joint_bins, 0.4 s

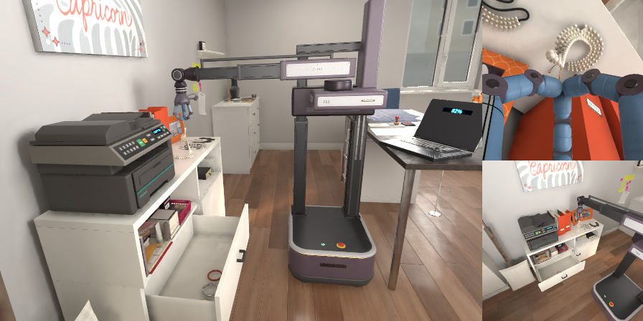R joints 86 201 200 0 -90 -102, 112 -838 651, 0 0 -100, 96 28 0, 3, tips 0 -9 133, 8 4 133, -9 5 133. Torso joints 725. Camera 1621 -246 920, -93 -17 -31, -16 99 -4

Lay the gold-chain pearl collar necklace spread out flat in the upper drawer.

128 128 128 128 128 128 0 128 128 128 128 128 128 128 128 128 160
